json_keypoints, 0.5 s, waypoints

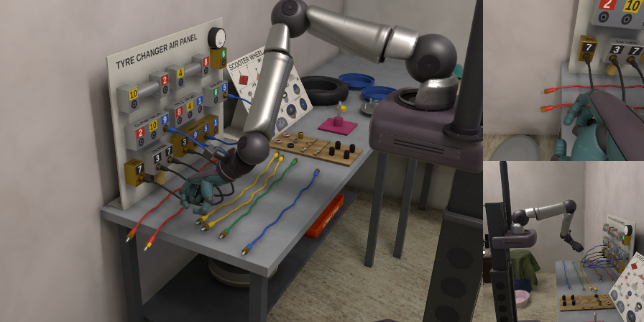R 509 363 892, 11 48 -87, 95 -32 -5, 12, tips 18 28 106, 17 66 108, 6 44 74, -10 40 66, -21 39 60. Base. Camera -173 1310 1616, 44 -78 -45, -87 -50 1
{"arm": {"points": [495.7, 306.0, 997.1, 494.2, 368.0, 893.2, 524.1, 357.9, 891.5], "thumb": [17.6, 28.2, 106.5], "index": [17.4, 66.0, 107.9], "middle": [6.0, 43.5, 74.0], "ring": [-9.7, 39.9, 65.8], "little": [-21.1, 38.6, 59.5]}, "base": [0.0, 0.0, 0.000]}

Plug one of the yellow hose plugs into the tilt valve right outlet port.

{"arm": {"points": [533.4, 321.7, 921.1, 519.2, 381.0, 816.5, 551.0, 380.0, 816.5], "thumb": [17.8, 27.7, 106.4], "index": [17.4, 65.8, 107.9], "middle": [5.7, 43.9, 73.7], "little": [-20.8, 38.6, 59.6]}, "base": [-0.1, 0.0, 0.000]}
